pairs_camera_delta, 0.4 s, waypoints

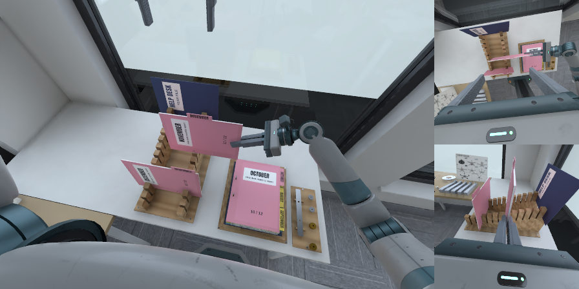R 65 -6 689, -89 12 45, 20 -77 60, 4. L -82 -262 385, 0 58 81, 98 16 -12, 128. Base. Head 12 54. Camera 819, 0 -58 -82

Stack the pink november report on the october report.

R: position x=+156 y=+21 z=-29 rotation rx=-0.2 ry=-0.7 rz=+1.3 grip=-4 | L: position x=+1 y=+0 z=-1 rotation rx=+0.1 ry=-0.1 rz=+0.0 | base forward=+0 left=+0 turn_left=+0.0
